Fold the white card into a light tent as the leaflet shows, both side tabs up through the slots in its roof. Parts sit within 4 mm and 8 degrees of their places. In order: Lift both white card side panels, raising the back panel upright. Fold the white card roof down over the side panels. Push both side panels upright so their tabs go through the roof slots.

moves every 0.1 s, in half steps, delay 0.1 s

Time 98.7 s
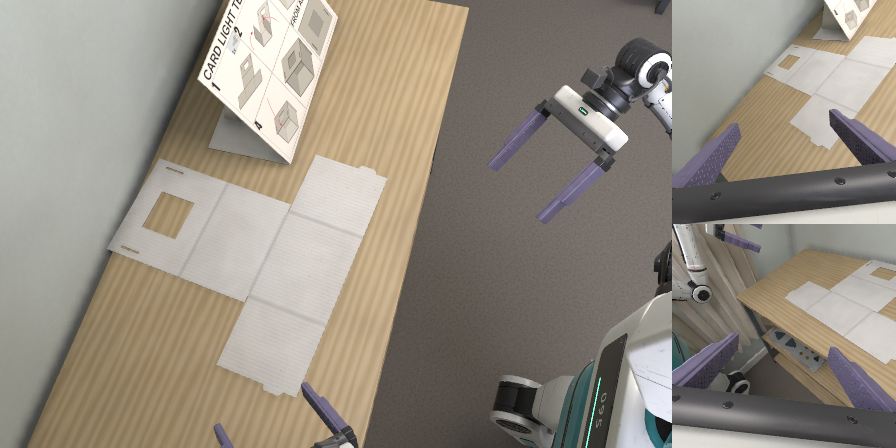C566 R564738370436557448459532585128e657754391 L464741284449558563585525547128e523771225

hold
B502500494
B506500480
B512500463
R501500502 L500502504 B516499448
B519499440
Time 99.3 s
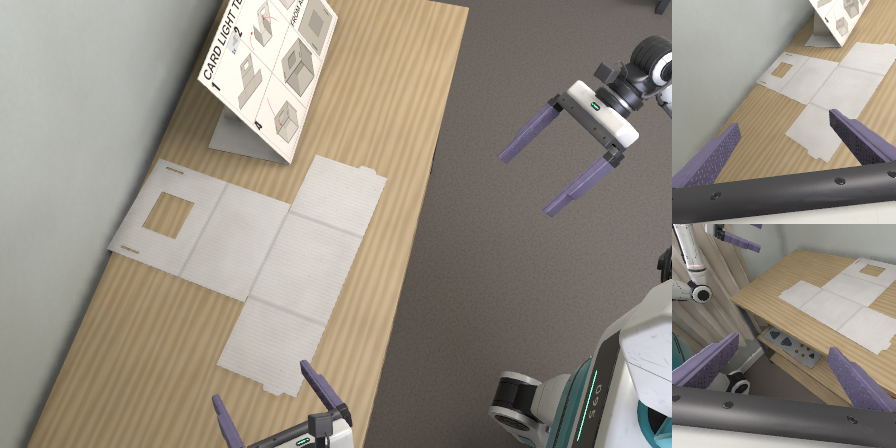C566 R570738376431557455468532589128e665754387 L462741300455558568589525538128e515771237

B519499440
B517499446
R500500500 B513499458
B508500476
R499500498 L499498498
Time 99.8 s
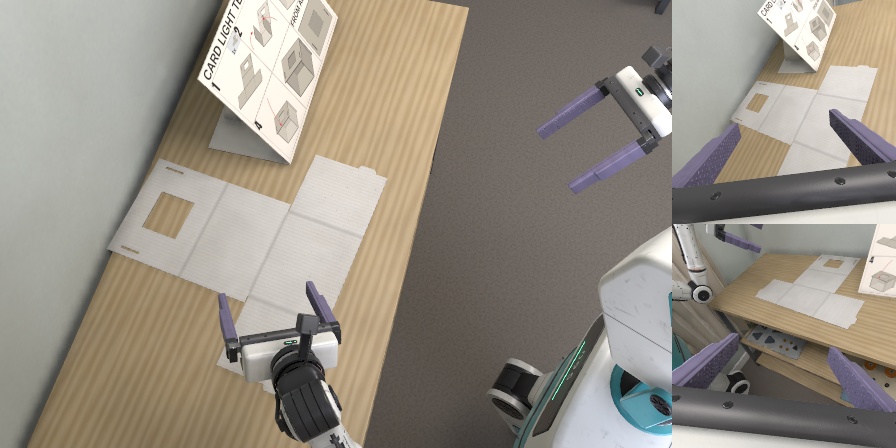C566 R583738386424557467483532593128e677754381 L463741330468558575594525522128e504771256

L497498495
R499500498
hold
hold
hold
R476514507502502503495 L494512510479520531495
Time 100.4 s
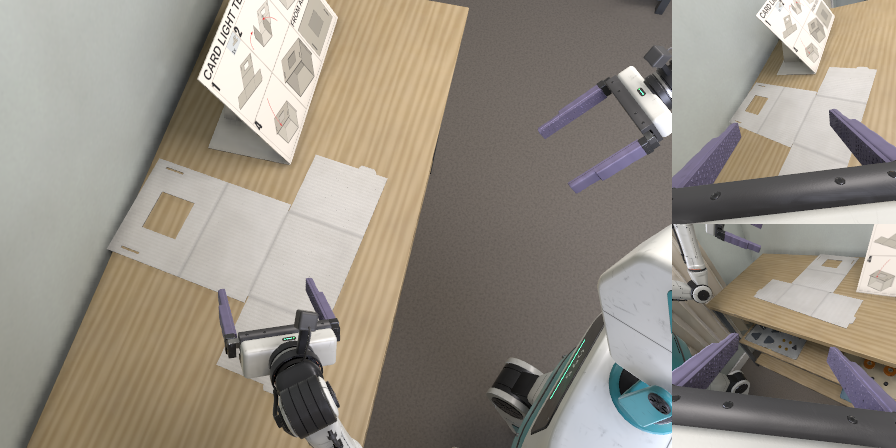C566 R582738385424557467484532593128e677754380 L463741330468558575595525522128e504771258

R455528515502506508489 L490524522459540560490
R446536518502508508500 L486528527449548567500
R446534518502508508484 L487528524448552566486
R446534518504506507500 L487528522449556563500
R446534518504508507495 L487530522450558560495
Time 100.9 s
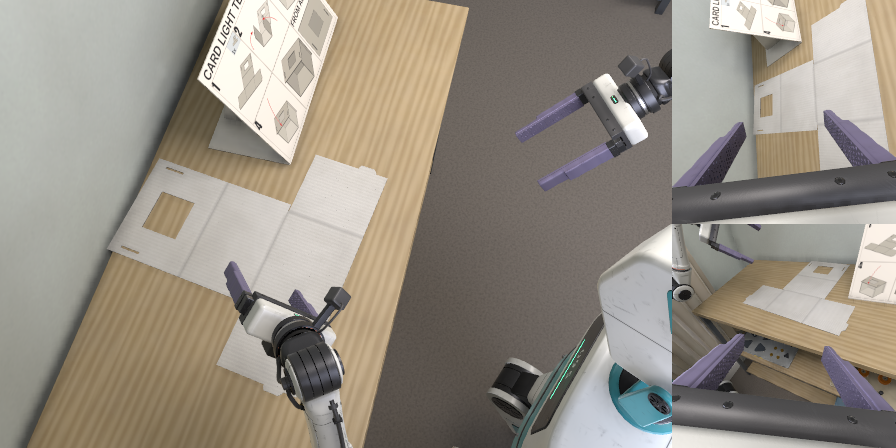C566 R572744389420553472486530595112e677755380 L460746335462566565572565475113e496765252

R446534518503508505500 L487530522449558558500
R447534517503508505495 L486530520448560557495
R447534520503508505500 L486530520447562555500
R447534520502508503495e494478517 L485530518447564552495e477456493
R447534520504510502500 L485530518445564549500
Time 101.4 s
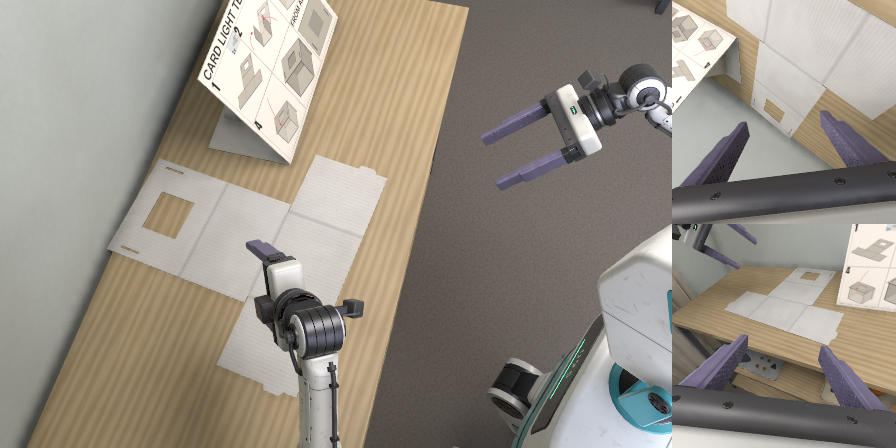C566 R557754394416550478490526596102e675754382 L456755341456573553502560420103e489755248

R447534520504510502495 L484530516446566546495
R446532518503508501500 L486530515445568544500
R446532518503508501495 L485530514447568543495
R450530518503510501500 L485528514451564539500
R457530518502510499500 L487526513455560534500
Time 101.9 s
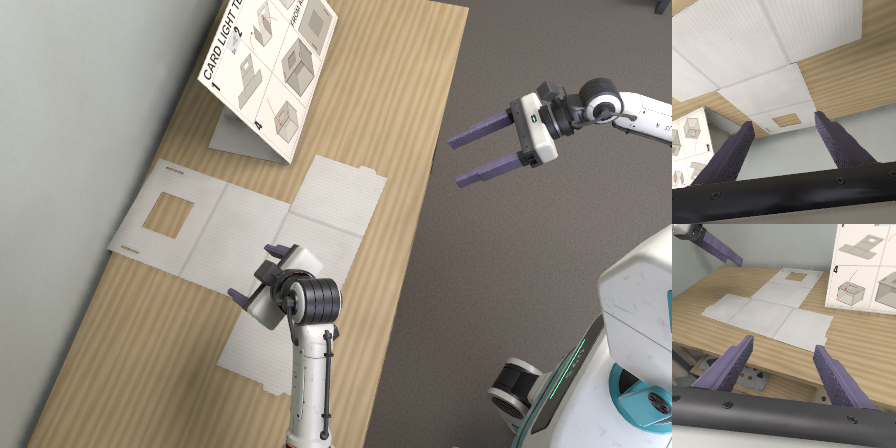C566 R542763399415550485497524597087e671744390 L452763345452577543434501425088e485744249

R458530520502508499497e468492524 L486526511455560534496
R454530520502508499500e453544514 L486530511450564534500
R448532519502510499500e447564508 L484532512449568535500
R447532520502510496500 L483532510447572536500
R448534519502510496500 L482534509446574534500
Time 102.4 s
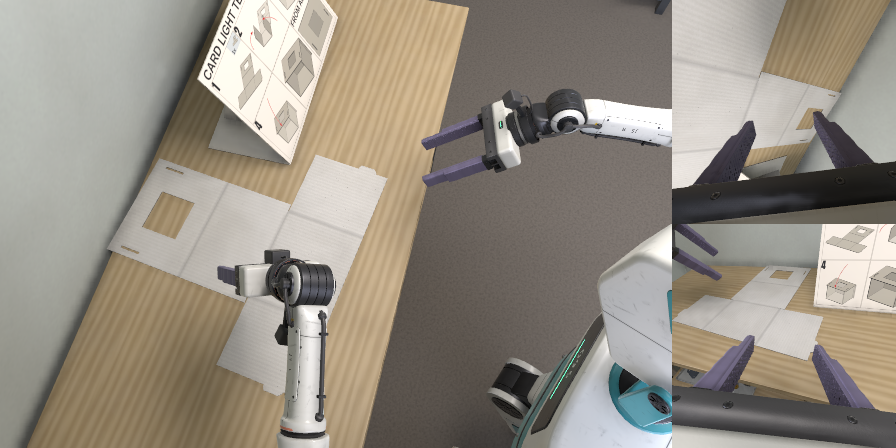C566 R530772404414551493505522597084e661746396 L448771349450579536414452485084e484737252

R448534519502510496500 L482534509446576534500
R448534519501510495500 L482534509447576532500
R447534520501510495500 L479534508447576532500e500478512
R448534522503512493500 L479534508447578532500
R450534521502512492500 L481534507448578533500
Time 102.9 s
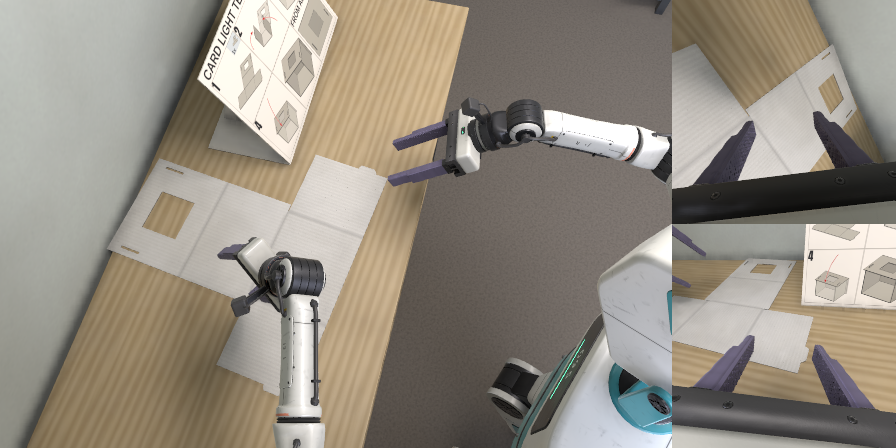C566 R514782409417556502516520597084e640761396 L442782351448580531458445572084e484731256

R450534521502510492500 L481536504448578531500
R450534521502510492500 L479536503448578531500
R460526515501510495500 L481530504459562525500
R481512507501506497500 L492514502479532512500
R497502502 L500502500
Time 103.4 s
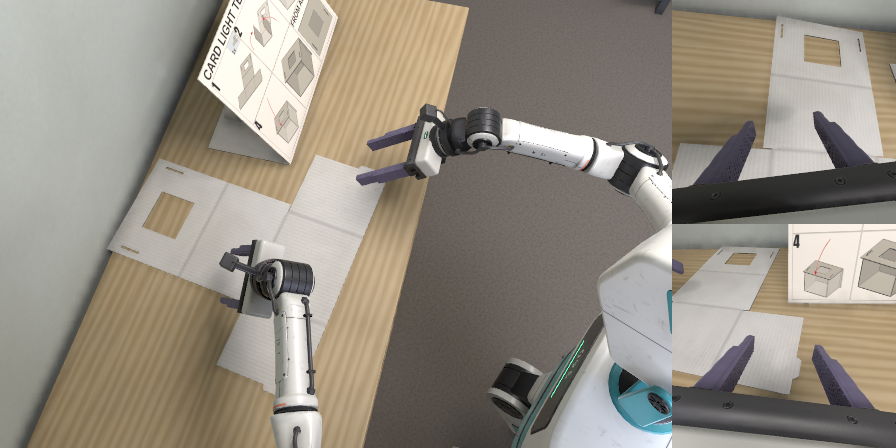C566 R502790414421561509525517595084e627765395 L437790352448579531523479595084e485730258

hold
L500500500500500500500
hold
hold
R502536499 L508536502500504500500
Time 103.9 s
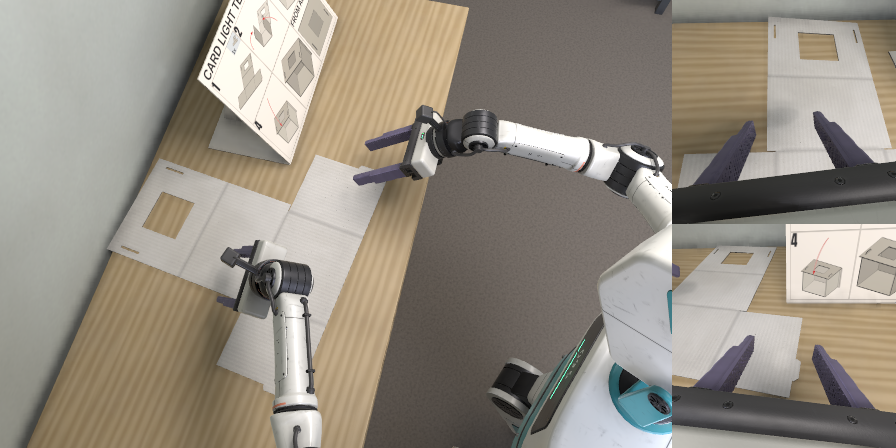C566 R501790414422561510526517595084e626765395 L437791352448579531527482594084e485730258

R500566496 L515568505500508500500
R499562494 L514562503
R499534494 L514534503
R499514491 L522514506
R500504496500498500500 L535508512500498500500e503496510
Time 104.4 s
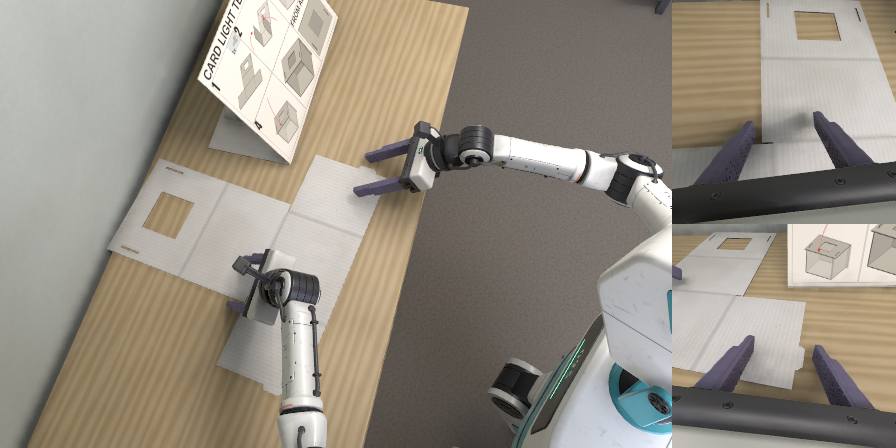C566 R501801413421561511526517595084e627769392 L441802353448579532531482593084e486736258

R506504515500494500500 L546508519501494497500
R514504538497488499500 L556506527501488497500
R523506563499484498500 L563508532501484497500
R526506571500482500500 L568506536501482497500
R522504561500486500500 L561506531501484497500
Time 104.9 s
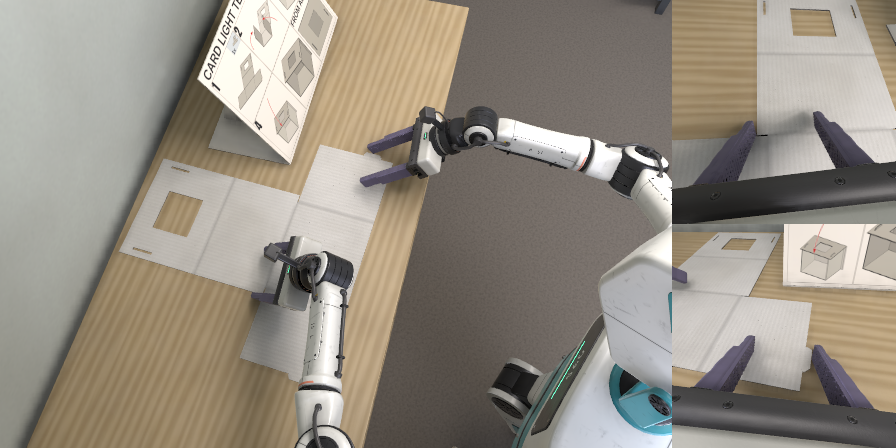C566 R505801422420561501514517598083e629765395 L454802360444579526521482596084e490736268

R518502545499492498500 L543504521501488497500
R510490529499496498500 L514492508
R505478520 L500478496
R502470511 L508472463503500505500
R501476506 L533478434503502510500
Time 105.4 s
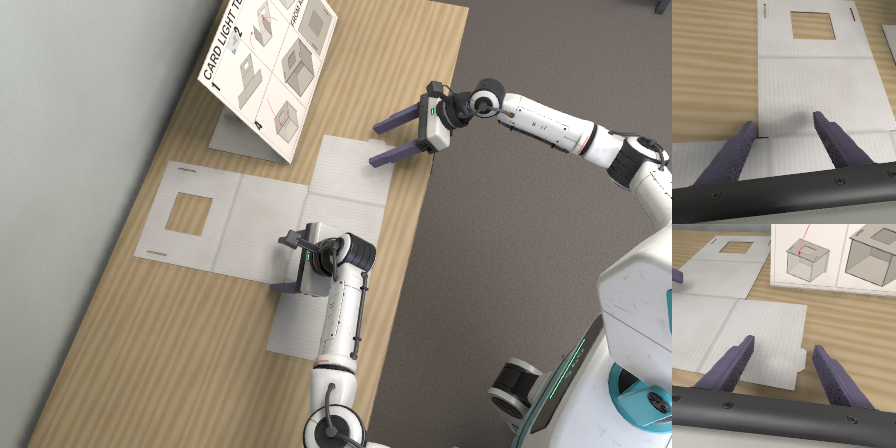C566 R508798430421561497510518598084e628762397 L460798359443578524516482597084e490734269

R500484504 L543484421503502512500
R499488503 L544488418501502513500
R500492504 L544492418501502513500
R502494503 L544494418501502513500e485496451
R502496503 L544496418501502513500
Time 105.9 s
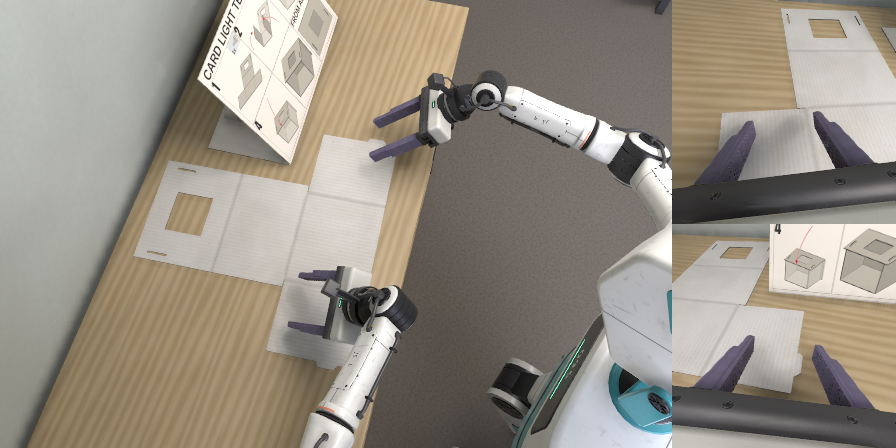C566 R508795431421561497510518598084e628760398 L472795337434570528521481596084e484734252

R500500504 L545498420501502513500
R500502504 L544502418500502512500
R499504503 L541504424500500512500
L527502451
R500502500
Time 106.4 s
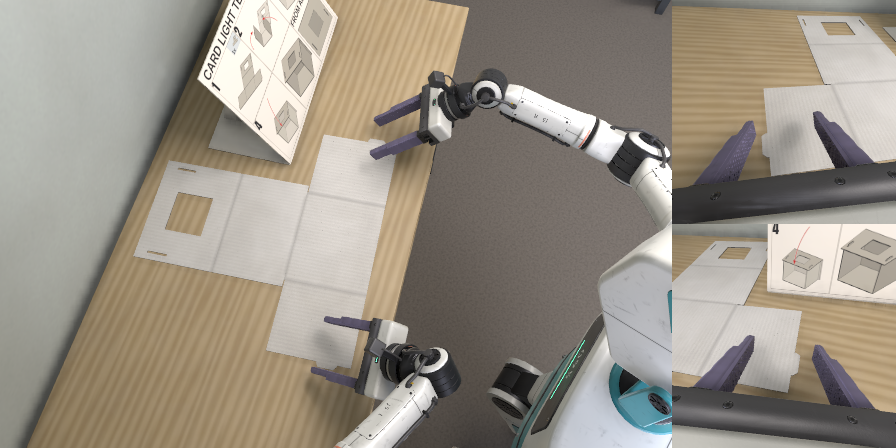C566 R508795432421561497510518598084e627760398 L483795319428563531525482595084e482736244

L501502497498500501500
L500502500
hold
R500502500 L498502501
R498518497502500499500 L499518503
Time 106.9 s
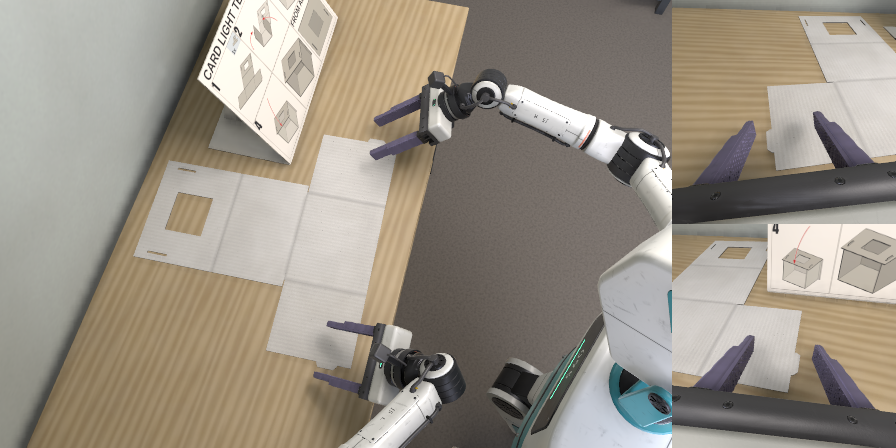C566 R508795432421561497510518598084e627760398 L483795318428562530525482595084e482737244

R497536490 L500536504498500501500
R497536488502500499500 L501536506
R498526489 L502524511498500501500
R497512483 L506514518
R495506475 L505506525
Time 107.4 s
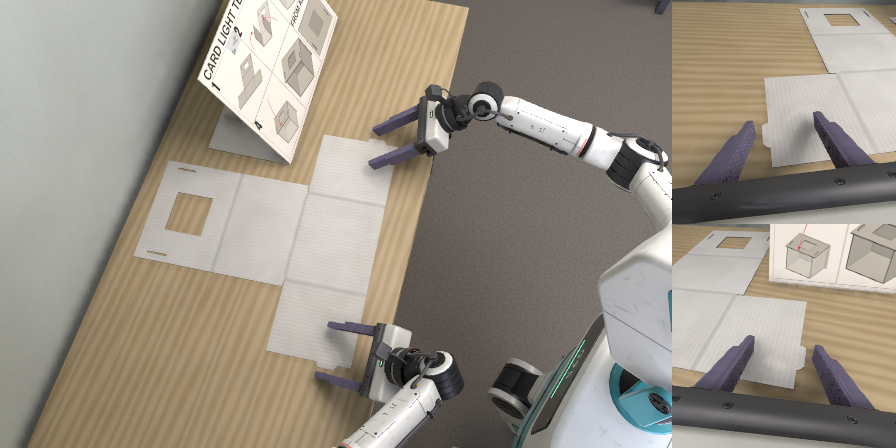C566 R507801429421561499510516598084e628763396 L483801320426562528524485596085e484741247

R495502480502498499500 L506504526501502497500
R496498489502498499500 L505498520501502497500
R496484489503498498500 L504484514499502498500
R495464484504498500500 L504464514498502501500
R494436478499500498500 L506434522e494464513
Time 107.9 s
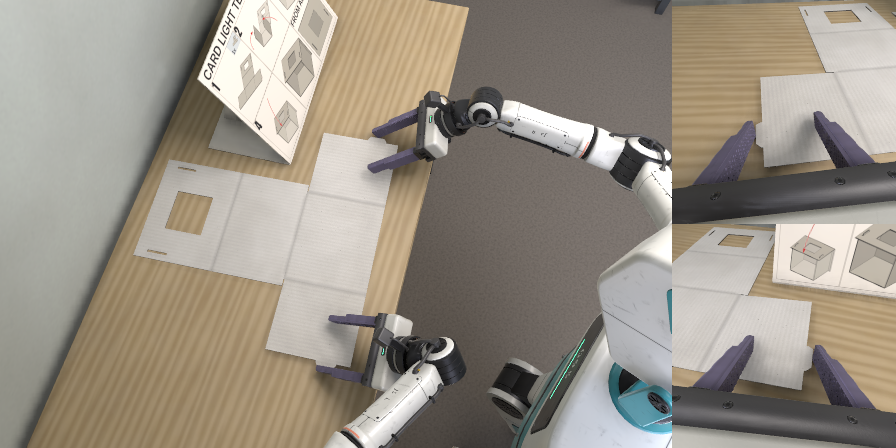C566 R507798427422562503511510599085e629761397 L484799322426563524523490597085e485739252

R491418468492502495500 L508414530506504499500e493454511
R485410455489504493500 L510406545511504498500e497456518
R483420447488504491500 L511414549512504497500e503460524
R488460468486504488500 L507452531513504499500
R493504500482504485500 L501496502513502499500
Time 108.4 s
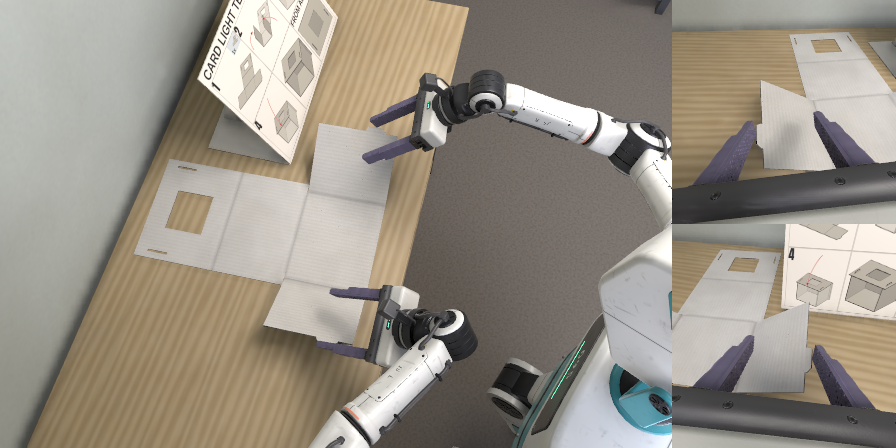C566 R505778420426567504518514597085e626755401 L485778330426562527524486596085e484730256

R501540532478502487500 L494536466517502497500
R507562551476498491500 L490560448521502497500
R510578552475496494500 L490578448521500497500
R507580540478496494500 L494580462518500499500
R504552523 L498552480511500498500
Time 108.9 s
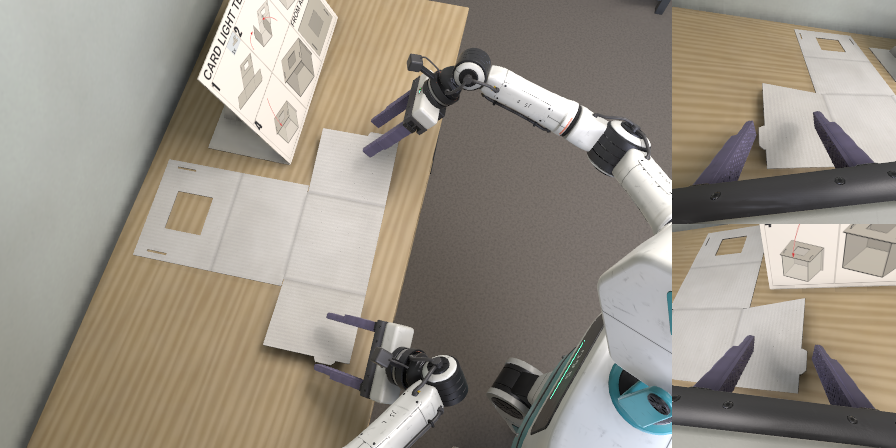C566 R506792430433573489519531593084e617754400 L483792320428558537524470592084e482736242

R502516508497500499500 L499518494
R501500502 L499502498500500500500
L500500500
R498502497 L500500504
R488508477500502500500 L500506523500502500500
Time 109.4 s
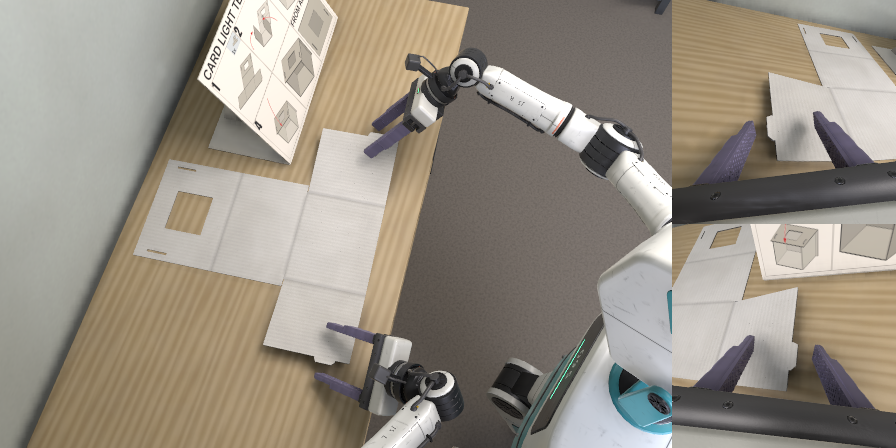C566 R506797432433573487519534592084e613755399 L483797318428557539524467591084e482740238

R480510458500502500488 L499510538500504500500
R484486465500502500500 L502484534500504500500
R494454485500502500464 L505450525501504502500
R498430485 L511422533502508503500
R496424477500500500460 L514412543502510503500
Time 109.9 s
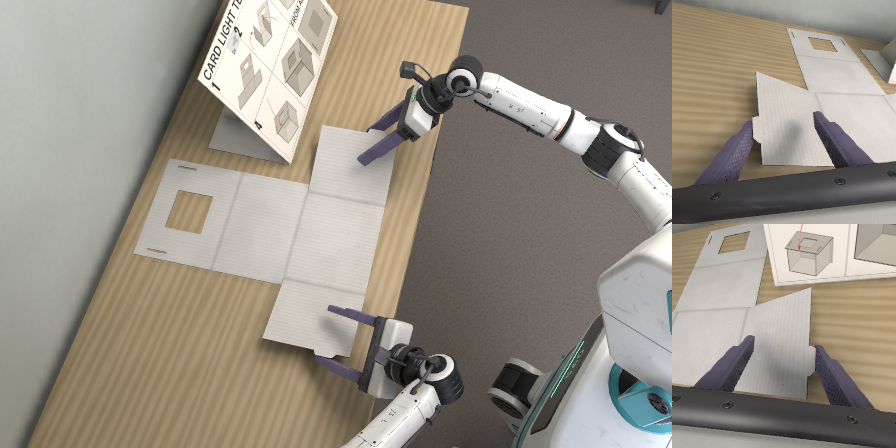C566 R503791425433573488521534592080e614755399 L484791326429556542527467590084e482739243

R491428466500498500460e491484505 L518416557504512502500e498454536
R491436457500498500460 L520428569504514502500
R487450447 L523440577503516505500
R489466446 L524454576504518507500
R493484465500500500497 L515474549
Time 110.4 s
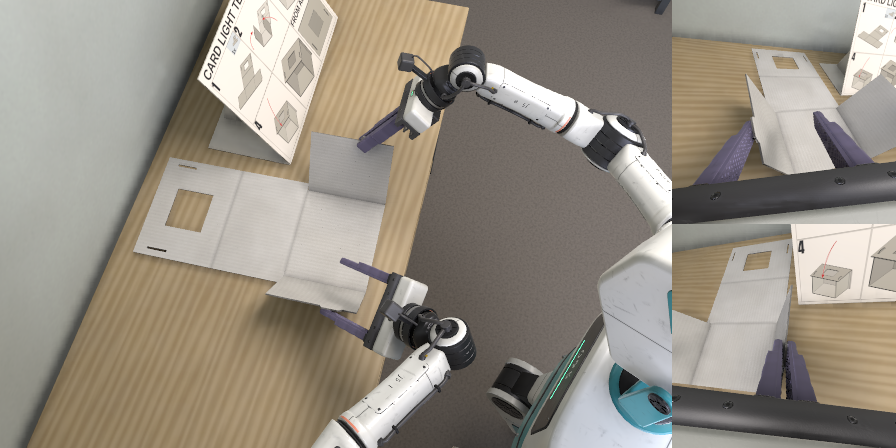C566 R501774414433573488520534592006e613751401 L489771343433553552539466585084e483728253

R496494486
R499498498498500501505
R498500501498500501495
hold
L501500506501502502500
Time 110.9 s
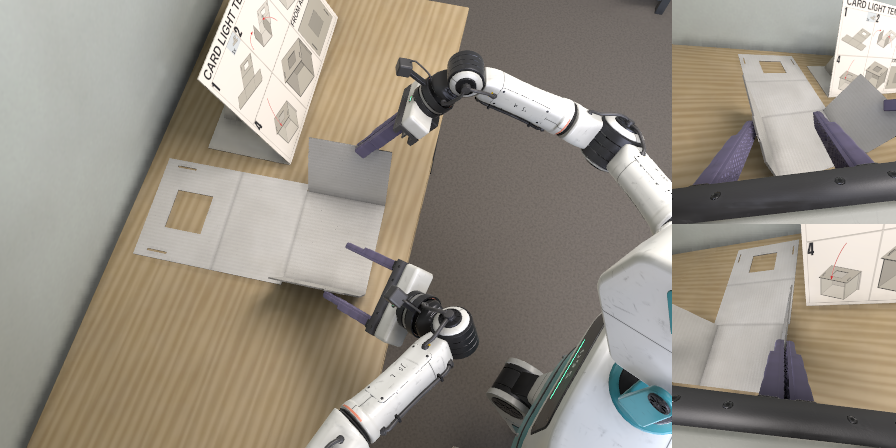C566 R500773411433573487520534592002e613751401 L491769348434551555542466584084e484727257

R501504506494500501500 L511492533502508503500
R503508512488500503500 L521488562503516505500
R505512520480500505500 L527488581506522506500
R505514525475500505500 L529496588507522508500
R506516526475502505500 L527510589505522509500
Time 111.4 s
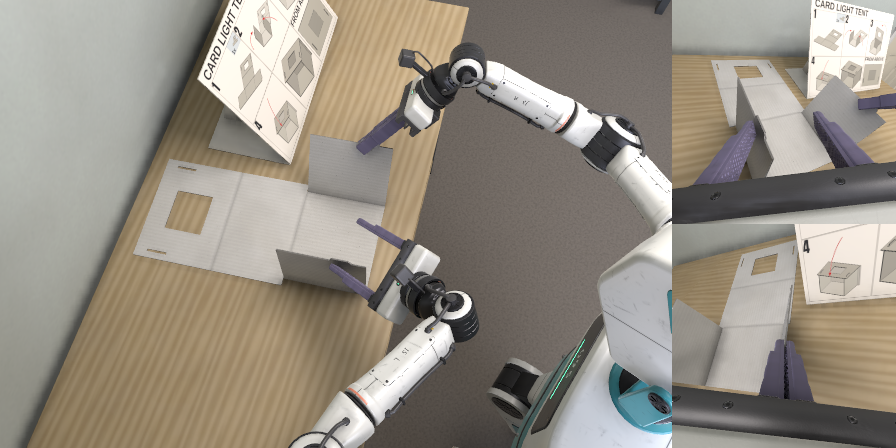C566 R501775415431570479519545587002e613752401 L495767362439547564554465577084e486726262

R506518526475502505500 L527522589504522507500
R506518526474502504500 L528534586506520506500
R507516524476500507500 L521536574506516506510e524520537
R517504513490500518500 L495492531503508501500
R532490502503502528500 L467442487499498494520
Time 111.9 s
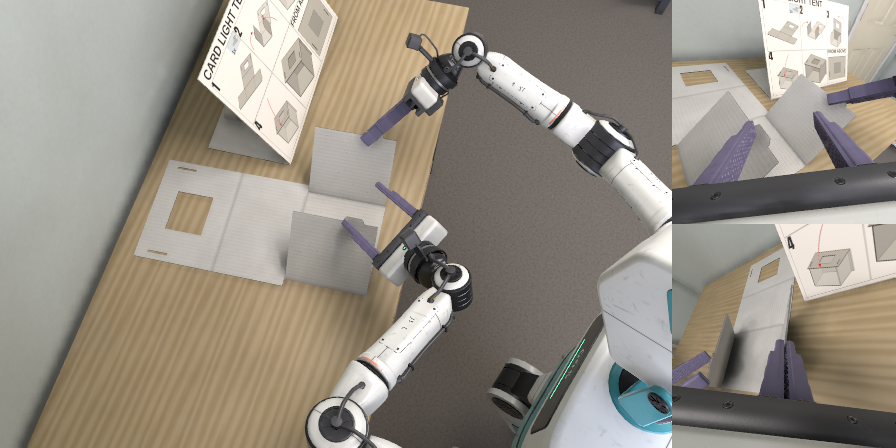C566 R503779421427558464515565574002e610753399 L501773383447541575568467566084e492731274

R542484496509500534500 L453416468498492492500
R544486495507498535500 L453416468498490492513
R545490497506498534500 L451416469498488492500
R546492496506498534500 L451414469496488493511
R548492495507498535500 L453414468496490493500
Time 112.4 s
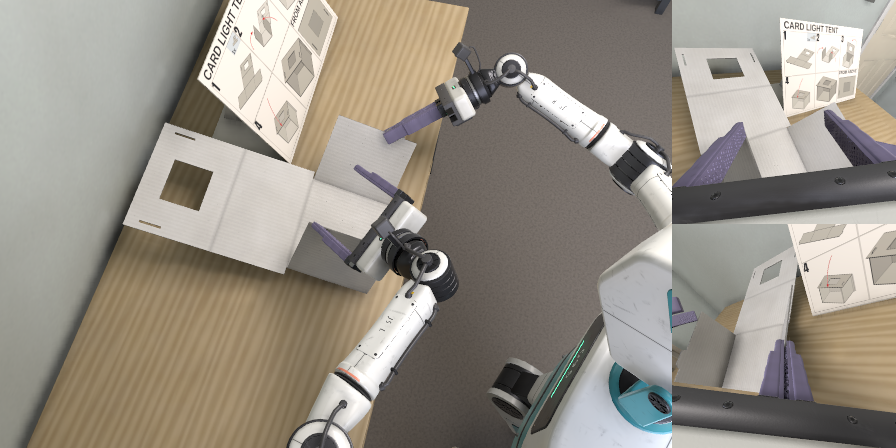C566 R515775420411532469494561579002e633766394 L488748374444547568558464573125e487716264

R548496495509498534500 L451416469496490493504
R546500496509498534500 L453414468499490494500
R546502496509498534500 L454414469499490494500
R547506497509500534500 L455414471496490493500
R547508497509500534500 L455414471496488493500
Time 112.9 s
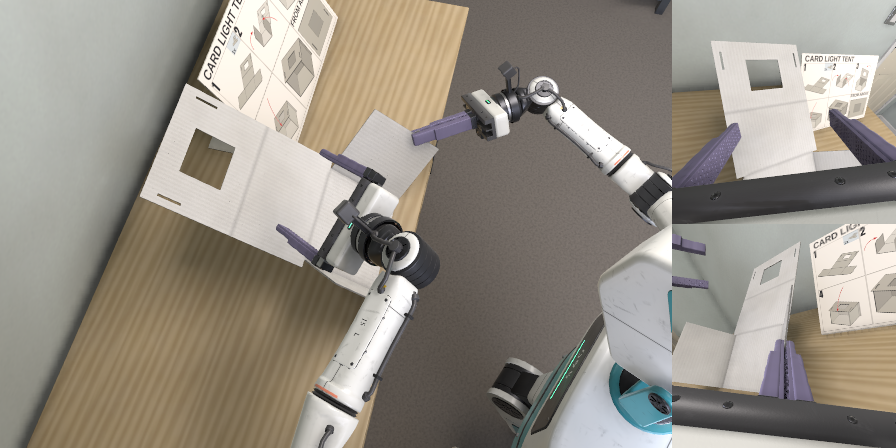C566 R527775419405507470477551583002e641775385 L476727367441551563550462578128e485706257

R547510497507500535500 L457414470496488493500e510452485
R547510497509500534500 L456414468496490493500e512452486
R546512498509500534500 L456412468499490494500
R545516497509500534500 L457414470499488494500
R543520498509500534500 L458414472496488493500
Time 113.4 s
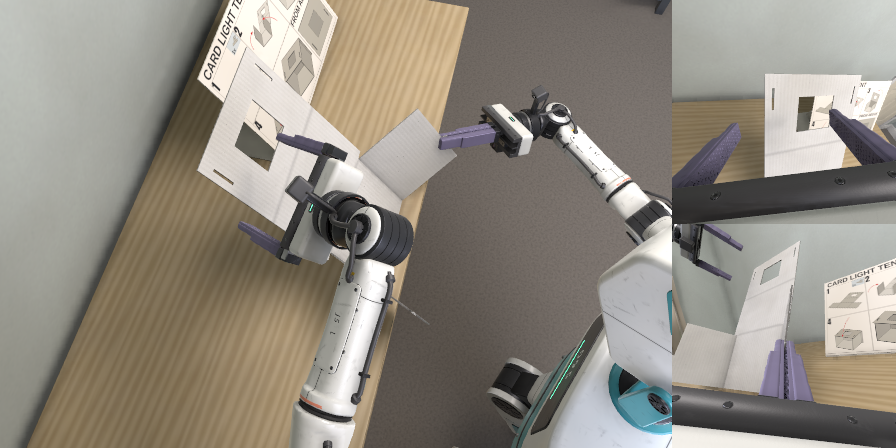C566 R541778419408477470463535586002e640784375 L464703358439557555539462584128e488694254

R538520498508500530500 L461420474496490493500
R524512497506500518500 L475450482
R508504498503500505500 L491484493
R500500500
R498500501
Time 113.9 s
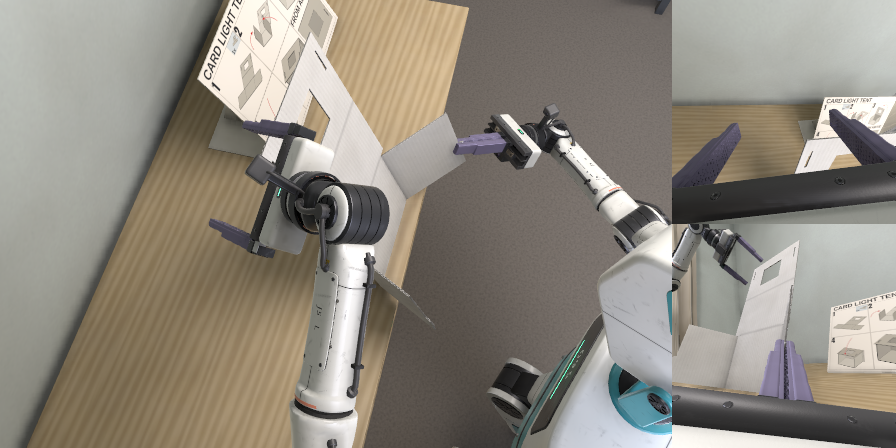C566 R548781418413462469458524588002e635786373 L457690354439561550533462586128e492686255

L497504502
L480522510
L465540516
L475550513
R496500500501500497500 L501546502
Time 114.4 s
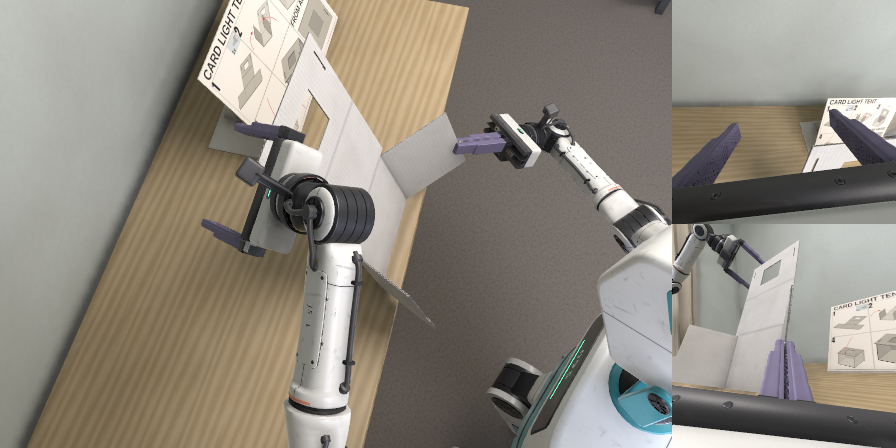C566 R547781418413462469458524588002e635786373 L453696356439561550533462586128e491689256

R477492504499502487500 L539522491499502498500
R457486509495502475500 L568498481499504498500e500486484
R449484512493502469500 L585502479498506497500e501486486
R449488512491504468500 L589522482495506496500e501492490
R450492514489504469500 L589542485492504495500
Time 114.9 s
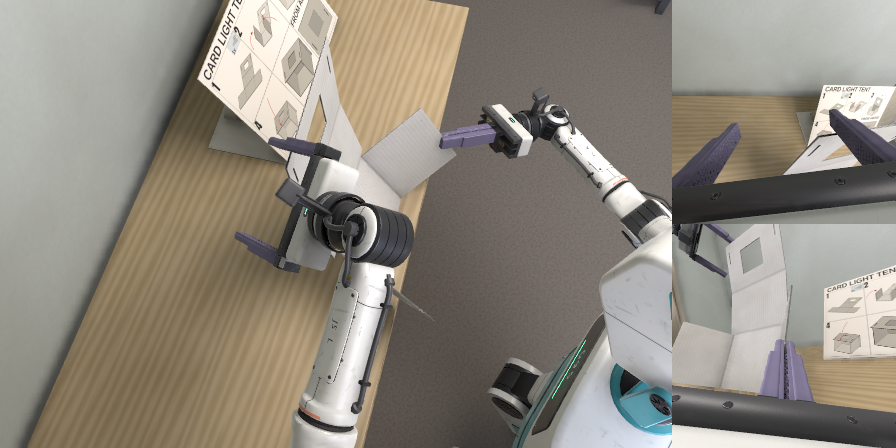C566 R538778421406482470466537586002e639783376 L470700352441561553535461585128e489690251

R452496513490506471500e503486517 L588558483492504495500
R454498513491506473500 L583570483493504497500
R459498513493504472500 L573578482495504496500
R463500513493502472500 L565582484495504496500
R465502512494502474500 L556588485
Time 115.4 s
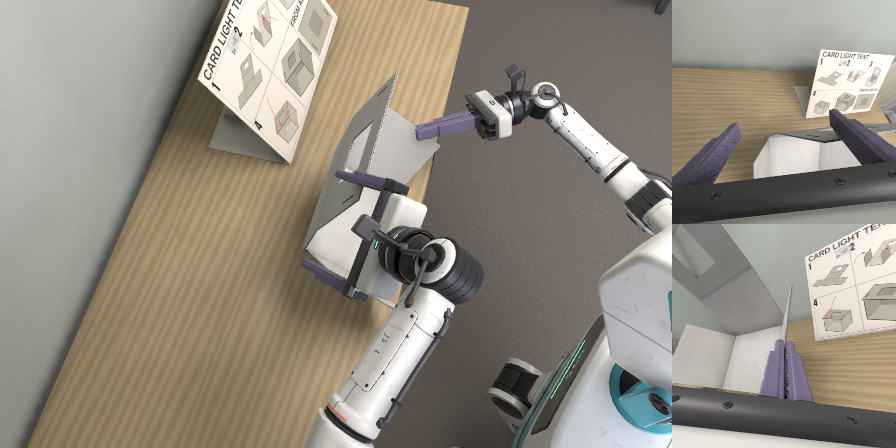C566 R527776423404504472478552583002e639778382 L489716347444564553536462585128e488692251

R463504513495502475500 L542596489493502497500
R462504511494500474500 L525600492493502497500
R461508512492500470500 L504598500495502496500
R458510516491502466500 L489590504495502496500
R458512516491504466500 L467584511495504496500
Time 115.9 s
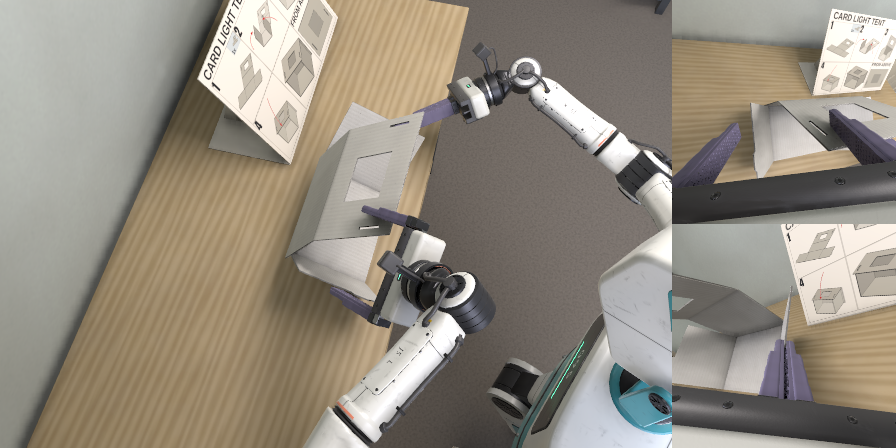C566 R517777426408527470494563577002e633768392 L496741345447567552537463585128e485703253

R459514517491506466500 L449578516495504496500
R457516518492506467500 L443578518e489536478
R460516519493506469524 L447580517496502498500e491536482
R468516517495506475500 L461574512
R477510512497506483500 L472560507499502498500
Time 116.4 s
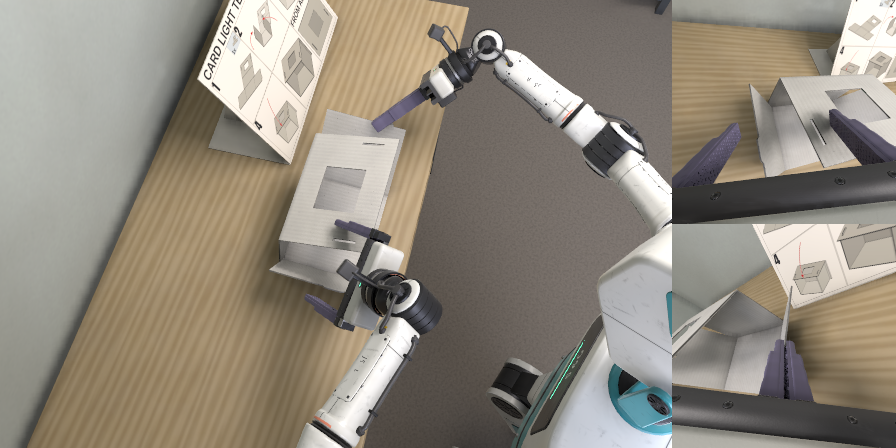C566 R507780430421551466515570570002e615755400 L484762349450570551538464585128e482714249

R488506507500506493500 L486534504
L494512501
hold
hold
hold
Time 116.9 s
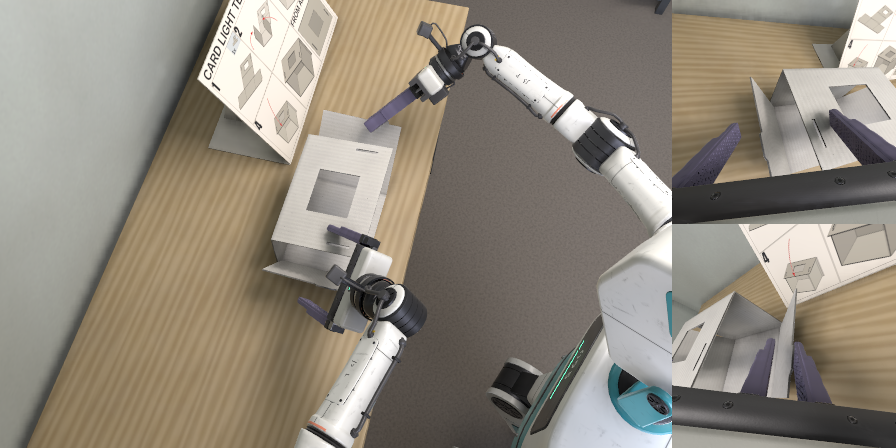C566 R505782431423555468521569569026e609752400 L481768350451570552538464585128e481719248

R498498501500500500500
hold
hold
hold
R508476479493496500540 L513500495505492497500
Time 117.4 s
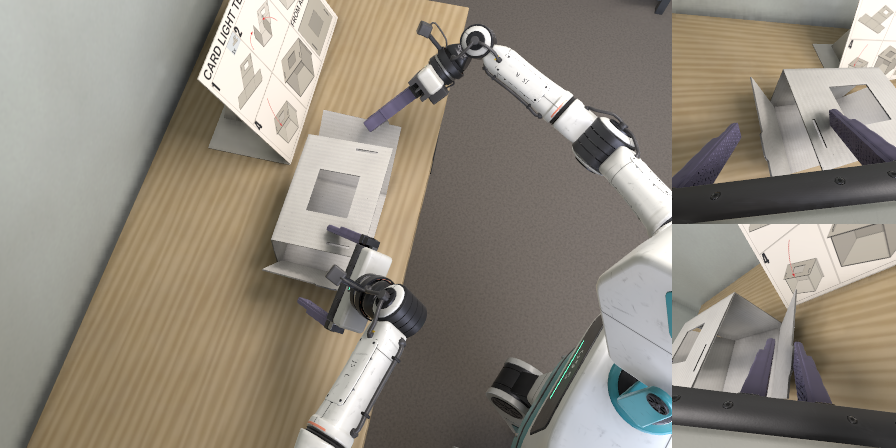C566 R505781431423555468521569569026e609752400 L481768350451570552538464585128e481719248

R515452459488492500540 L524498490514486492490
R507442454488494500540 L522500498518488491500
R494446455491496501540 L512500509516490493466
R489460453500498500540 L510496520515492491500
R489474451512500497506 L512490528515494491460
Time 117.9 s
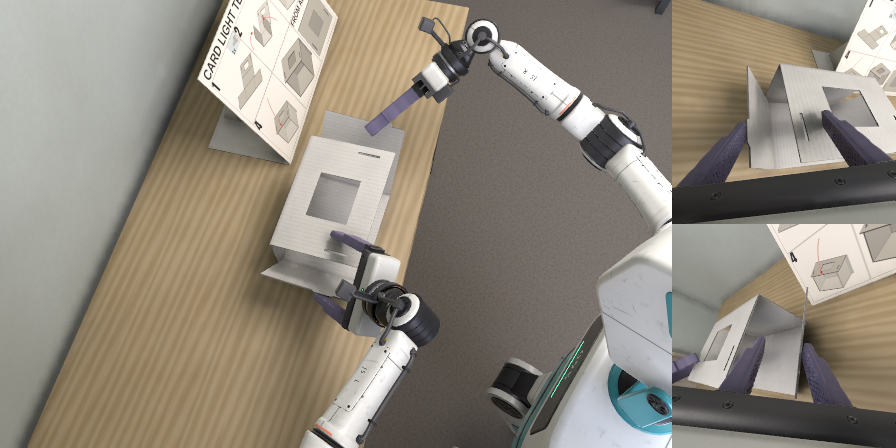C566 R505769421425553461518574565065e612751401 L486768350450566556527450583097e481722247

R489478446519500493500 L512484532512496493470
R487478447522498494469 L512480535507498496468
R486484450520498495500 L509484534
R489492458518500494500 L508492530
R494496474510498497500 L507494519503500501500
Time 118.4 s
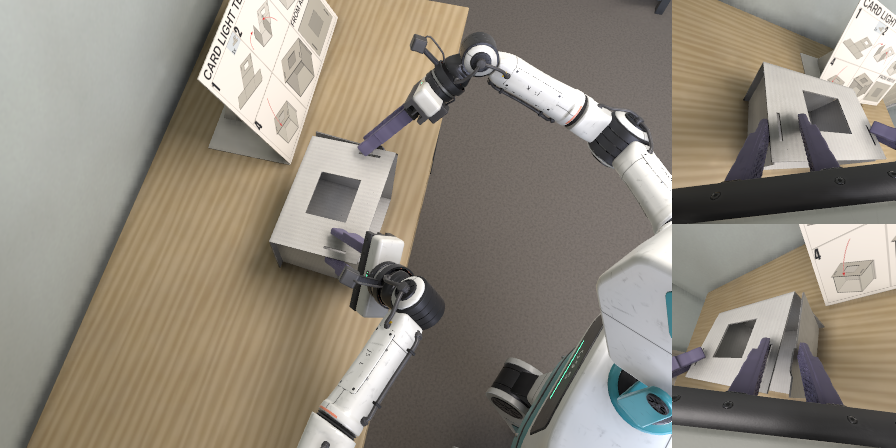C566 R502764407428563471522560577042e616750402 L488764359452564559522443579042e483723253

hold
hold
hold
R499506494503500501500 L501508506494502501500
R496514489504500500500 L503516510490502503500
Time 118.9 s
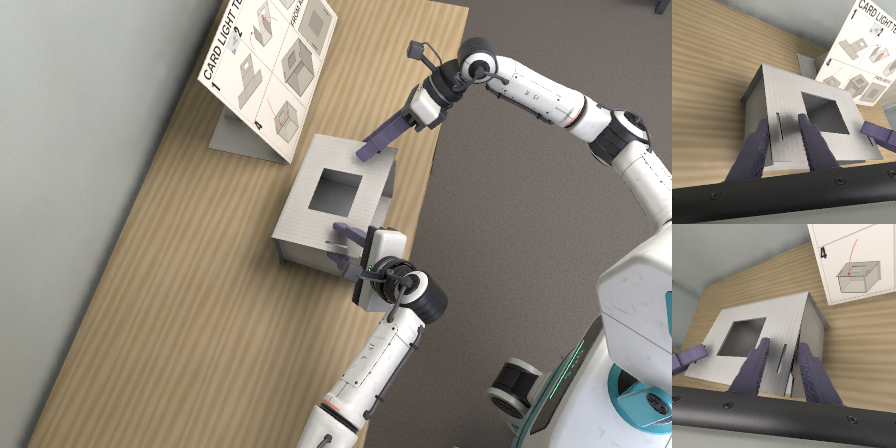C566 R501764405429565473522557579042e616750402 L489764361451564559522444580042e484723256

R497518490502500499500 L502516508494500501500
R498514492 L501516506
R498510492496498500500 L501512506502502499500
R498506492494498501500 L503508505506502499500
R497508490492498502500 L503510505505500497500
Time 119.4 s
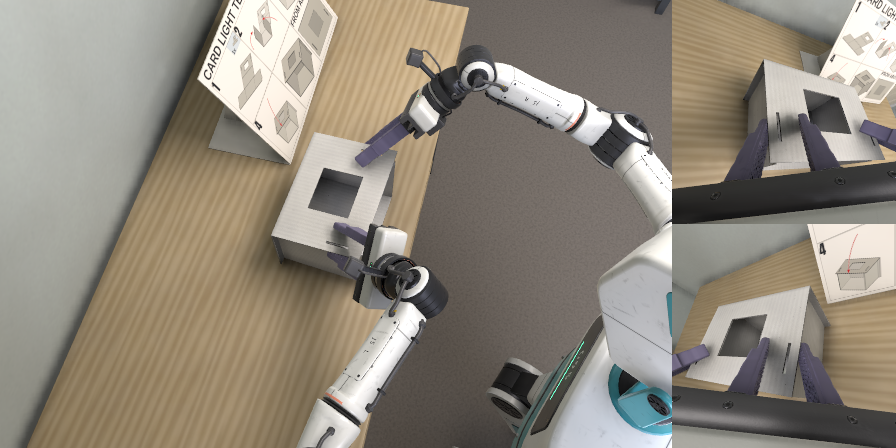C566 R501766404428565474522557579042e616751402 L489766361451564559522444580042e484724257

R498510492492498502500 L504512507503502498500
R497512495496498500500 L501514506500502500500
R498516497502498499500 L501516502497502499500
R498520497 L500522500
R499520498 L499520498497500499500
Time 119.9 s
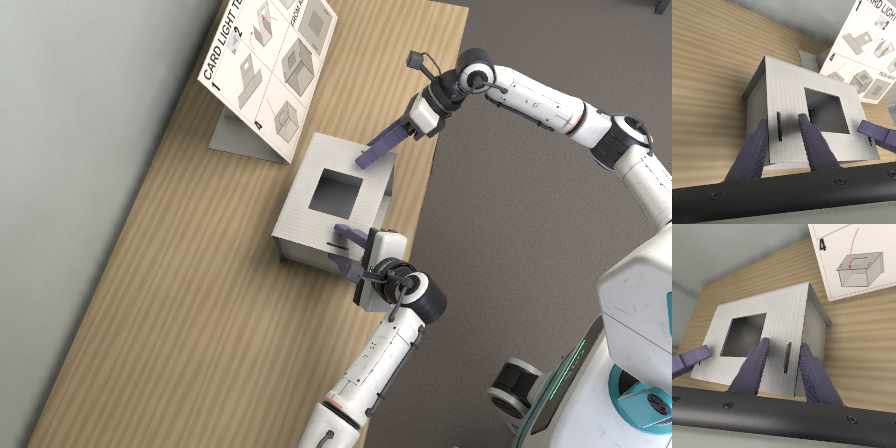C566 R501769404428564473522558578042e617752401 L489769362451563560523443579043e484726257

R499516498 L499516498
L499516498
hold
hold
R510512506501506497515 L497512488496506498515
R521506511502510496529 L497508476498510497529
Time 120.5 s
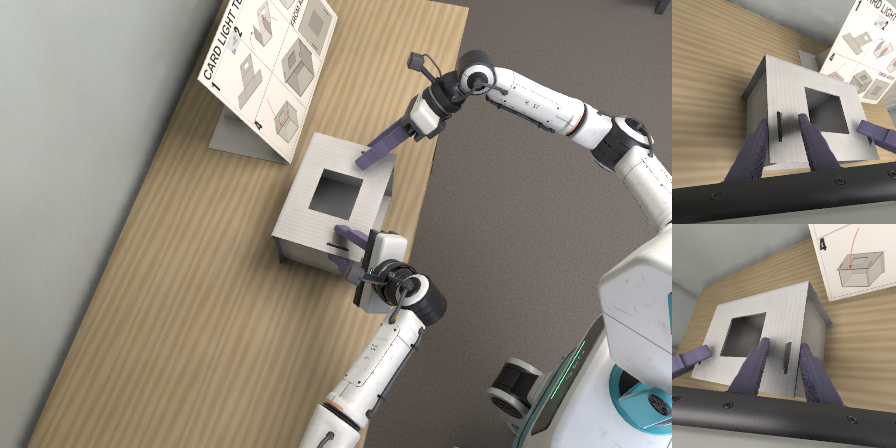C566 R501769404427563473521559578042e618753401 L489769362451563561523442578043e483727255

R535494519504508495500 L499496463496508498500
R538478521502504496540 L504480460497504499540
R547452523 L517452458
R553434522500500500506 L529434455498500501517
R556428520 L534428456e497448483
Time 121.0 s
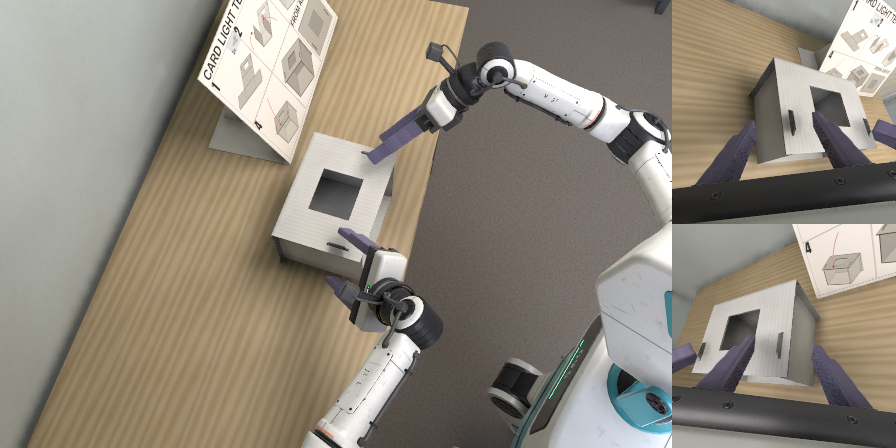C566 R511762409427564478527557578088e627748404 L492762352455563563527442577088e481722246

R557428517 L539426460e499448491
R558428515e526470505 L541426464
R555432509 L541432471
R534462506 L526460485
R511486503499500498503 L509486495499500498503
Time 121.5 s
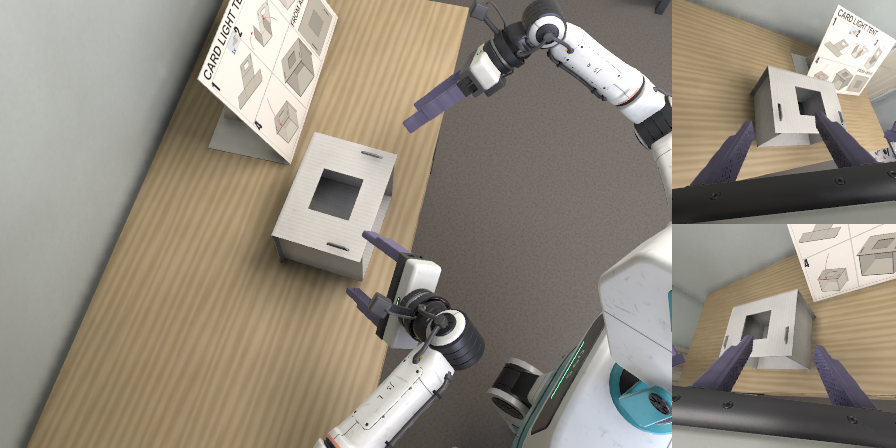C566 R525744413427564478527557578088e634741405 L501745342455563563527443577088e481711245

hold
hold
hold
L500500500500500500503
L500500500
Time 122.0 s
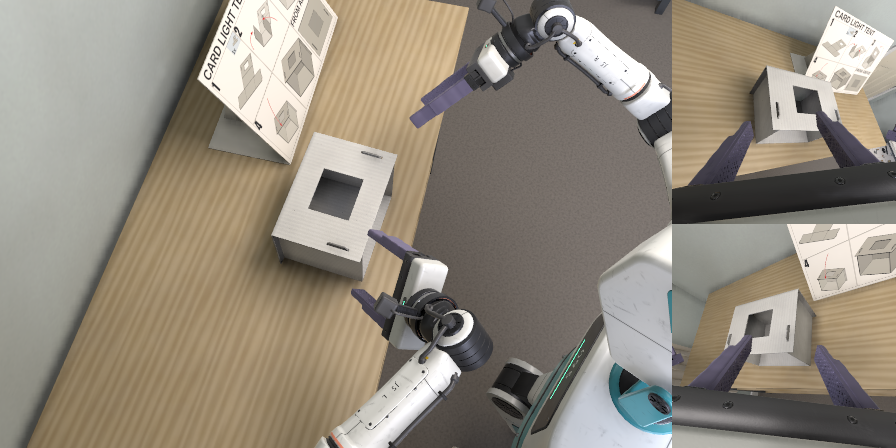C566 R527743413427565477527557577091e634740406 L502743342456564563527443578091e482710245

hold
hold
hold
hold
hold
